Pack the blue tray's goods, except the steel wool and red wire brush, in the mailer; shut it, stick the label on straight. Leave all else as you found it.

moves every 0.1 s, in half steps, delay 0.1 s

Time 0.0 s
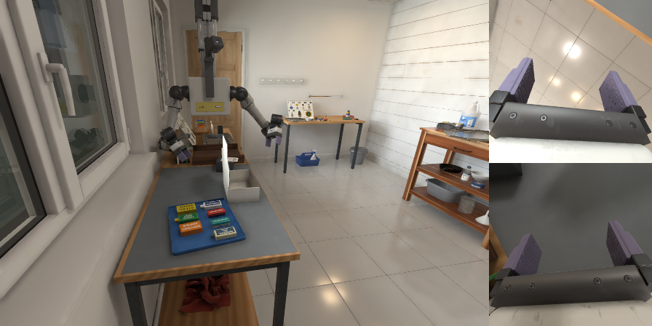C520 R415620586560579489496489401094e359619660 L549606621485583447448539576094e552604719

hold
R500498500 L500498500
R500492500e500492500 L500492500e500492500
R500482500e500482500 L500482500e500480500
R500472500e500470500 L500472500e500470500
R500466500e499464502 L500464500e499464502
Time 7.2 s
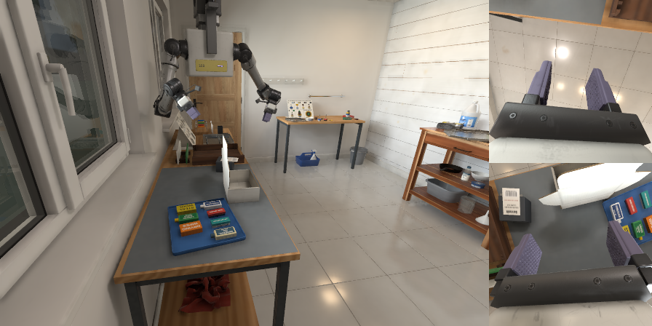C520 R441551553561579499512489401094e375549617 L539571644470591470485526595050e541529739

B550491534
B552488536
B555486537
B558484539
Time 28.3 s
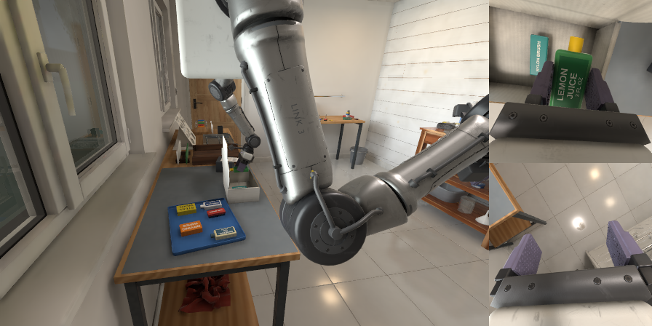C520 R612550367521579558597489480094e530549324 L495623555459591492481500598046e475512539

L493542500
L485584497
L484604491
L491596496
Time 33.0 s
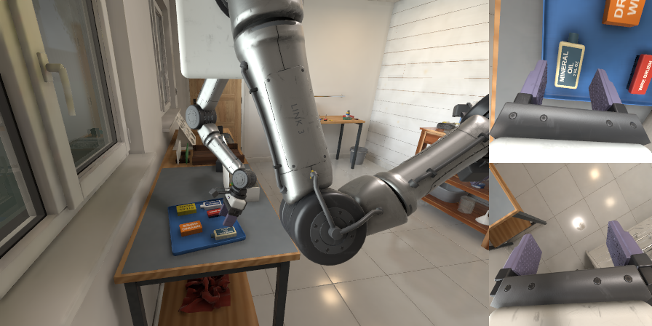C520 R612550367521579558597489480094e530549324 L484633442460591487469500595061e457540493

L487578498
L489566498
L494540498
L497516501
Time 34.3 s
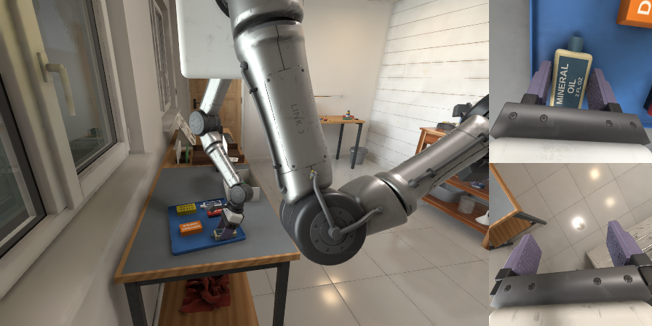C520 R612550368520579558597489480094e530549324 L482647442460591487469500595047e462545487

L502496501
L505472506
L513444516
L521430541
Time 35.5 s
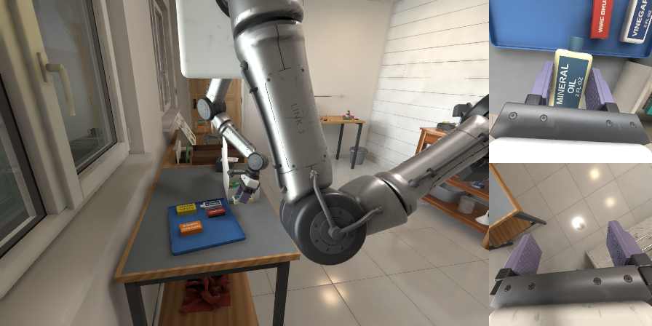C520 R612550367521579558597489480094e530549324 L500625476459591489474500597046e465533515

L531486604500504500500
L520488606500504500500
L511490607500506500500
L502492610
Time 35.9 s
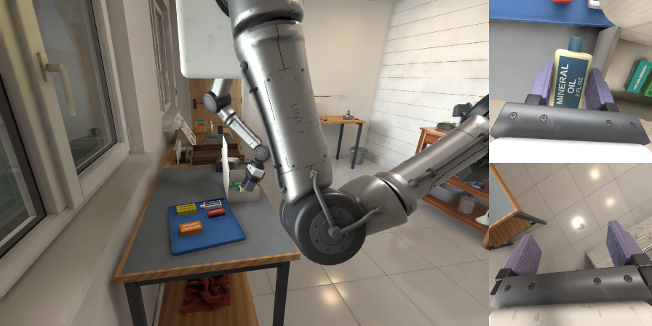C520 R612550368520579558597489480094e530549324 L506622501459591491478500598046e471523529

L495494610500504500500
L481502601500504500500
L469512591502504501500
L473510557
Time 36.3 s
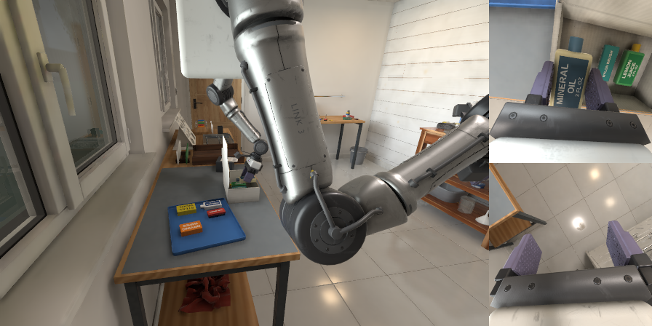C520 R612550368521579558597489480094e530549324 L503622520459591491480500598046e472517535

L490504522501502498500
hold
hold
L489542498
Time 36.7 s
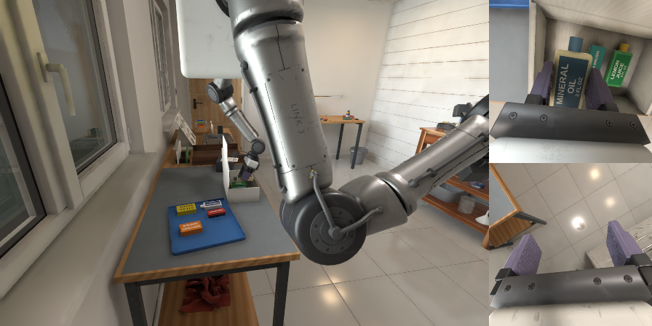C520 R612550367521579558597489480094e530549324 L501623525459591492481500598046e472515536

L483584496
L484604491
L492594494500500500500
L496568499
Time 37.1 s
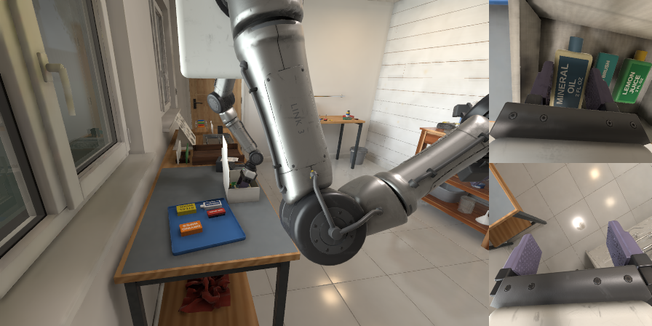C520 R612550367521579558597489480094e530549324 L498642524459591492481500598046e476529525

L498538499
L500516500
hold
hold
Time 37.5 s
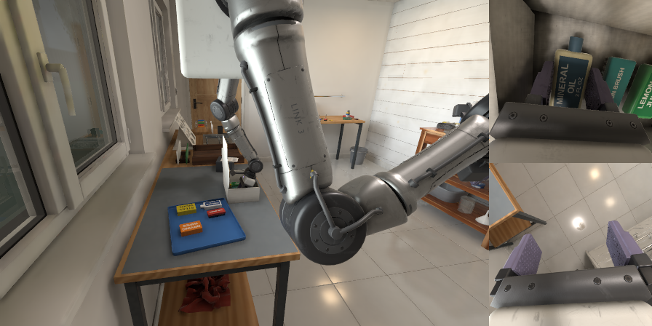C520 R612550368521579558597489480094e530549324 L498647524459591492481500598046e479533521

hold
hold
hold
L501500503
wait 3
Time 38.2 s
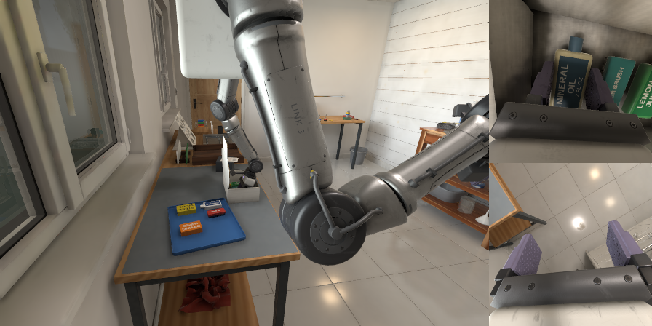C520 R612550368520579558597489480094e530549324 L498647524459591492481500598046e479533521

L500500500500500500515
hold
hold
hold
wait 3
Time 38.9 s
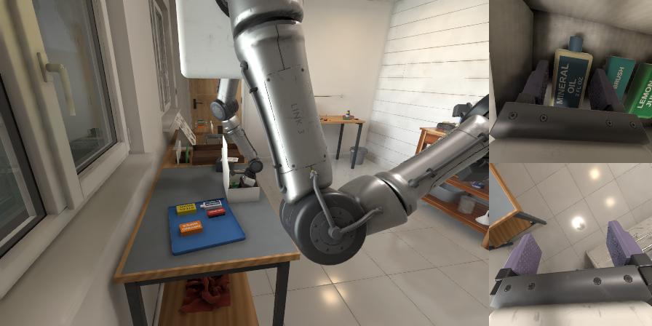C520 R612550368520579558597489480094e530549324 L498647524459591492481500598061e479533521

hold
L502482501
L503448502
L509418504
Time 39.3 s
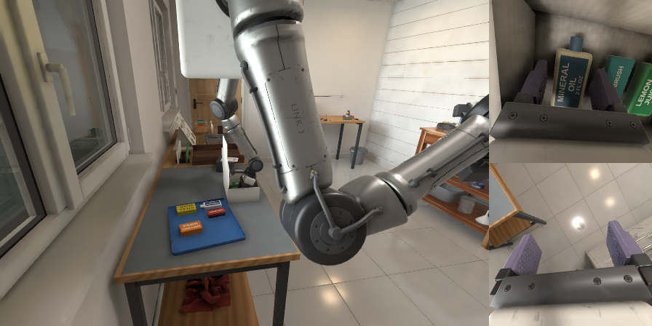C520 R612550367520579558597489480094e530549324 L498645524459591492481500598061e478532522

L519404504500502500500
L527412499500510500500
L525436495502524501500
L520460485502536501500
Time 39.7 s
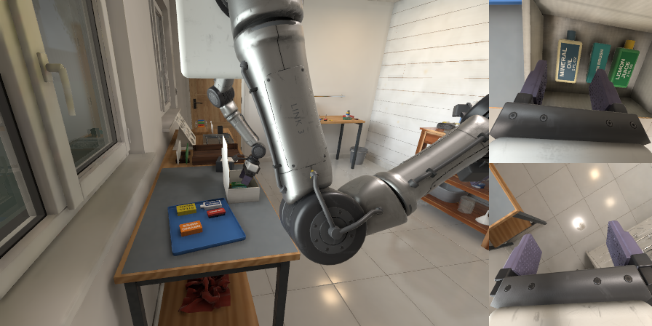C520 R612550368520579558597489480094e530549324 L502626525459591495487499599061e474519533

L516476472501540503500
L512484465502538501500
L507488461502538501500
L504492459502540501500
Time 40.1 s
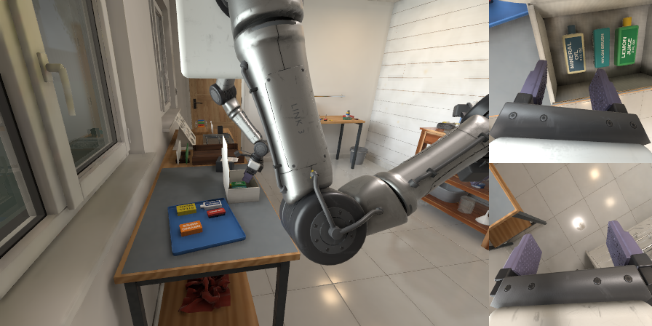C520 R612550368521579558597489480094e530549324 L505621519458590508515497599061e476517536

L502494458502540501500
L501496457503538499500
L499496458504538501500
L498498457503538502500
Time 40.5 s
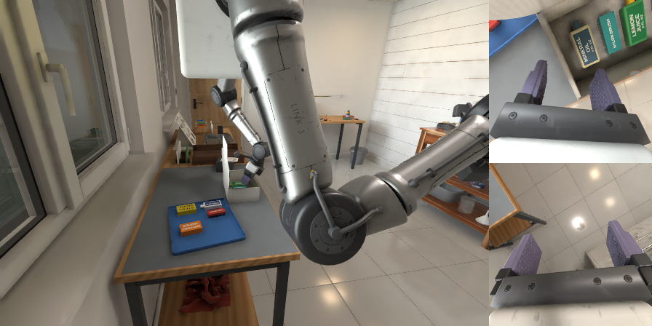C520 R612550368520579558597489480094e530549324 L506620511462590522542496591061e477519534

L497498459502538501500
L497498459502540501500
L494498459503540499500
L493498457503538499500
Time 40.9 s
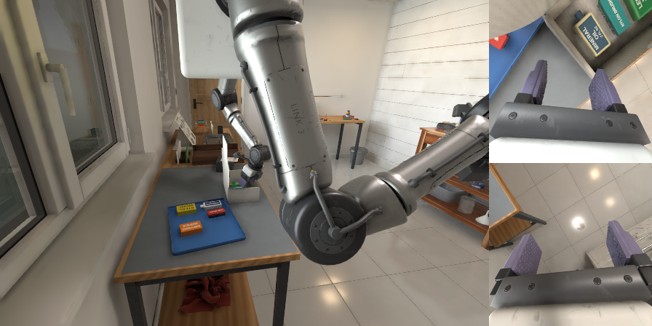C520 R612550368520579558597489480094e530549324 L505620502469589533566495575061e478523531

L492498458502538501500
L491500457503538502500
L487500459503538502500
L484500460503538499500
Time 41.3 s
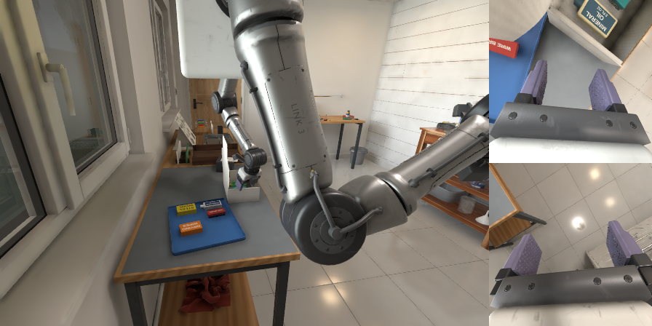C520 R612550368521579558597489480094e530549324 L503619493479588543584494554061e478527528

L483500464503540499500
L479500466502540501500
L474500467502538501500
L468500473502538501500
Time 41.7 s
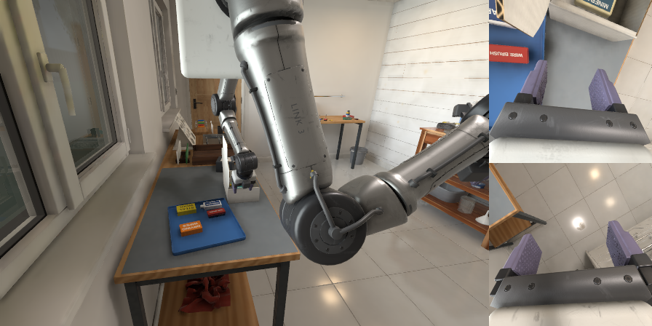C520 R612550367520579558597489480094e530549324 L499619485492587548596494527061e477530524

L463500480504538501500
L462502488504538501500
L460502494502538501500
L458504501502540501500
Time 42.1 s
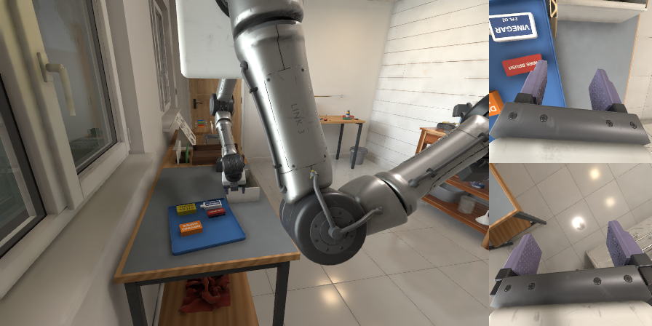C520 R612550367520579558597489480094e530549324 L492620481506586550600494500061e475531522

L459504506502540501500
L460504509502538501500
L459504513503538499500
L460506516503540499500
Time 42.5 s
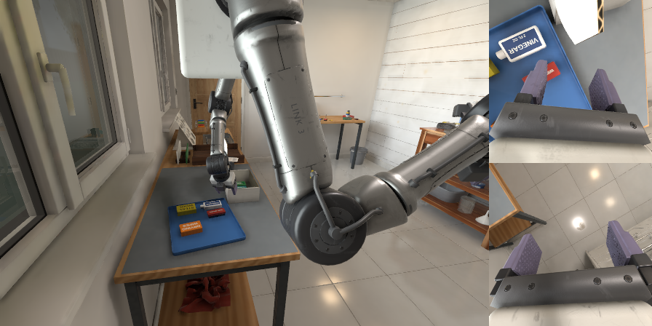C520 R612550367520579558597489480094e530549324 L483620483519586548596495471061e473529524

L463506516502538501500
L466506518503538502500
L465508519504538501500
L464510521503538499500
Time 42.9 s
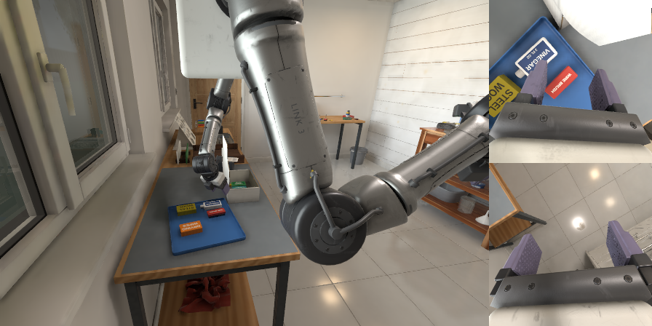C520 R612550368520579558597489480094e530549324 L476622486532585543584496445061e471527525

L464510521502540501500
L466512521502540501500
L468514522502538501500
L468516522503538502500
